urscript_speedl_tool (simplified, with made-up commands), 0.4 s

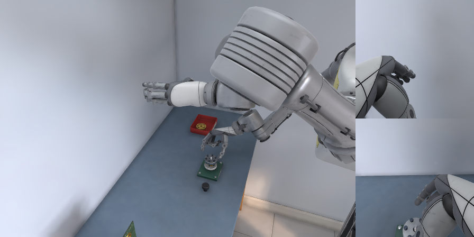R 127 820 925, -40 80 -46, -80 -6 59, 45, tips 12 9 134, 16 92 135, 7 47 79, -11 44 70. L -45 366 720, -46 24 86, 89 4 46, 104, tips 9 10 133, 25 -112 135, 7 -113 135, -11 -113 131. Base. Camera 936, -2 56 83, 100 3 0

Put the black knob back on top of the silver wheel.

right: speedl(in_tool([0.047, -0.014, 0.018, 0.46, -0.14, -1.32]), a=5)
right: rq_move(147)
right: set_thumb([0.000, 0.000, 0.000])
right: set_index([0.000, 0.000, 0.000])
right: set_middle([0.000, 0.000, 0.000])
right: set_ring([0.000, 0.000, 0.000])
left: speedl(in_tool([0.000, 0.001, 0.001, 0.00, 0.00, 0.00]), a=5)
left: rq_move(0)
left: set_thumb([0.000, 0.000, 0.000])
left: set_index([0.000, 0.000, 0.000])
left: set_middle([0.000, 0.000, 0.000])
left: set_ring([0.000, 0.000, 0.000])
set_base([0.000, 0.000, 0.000])
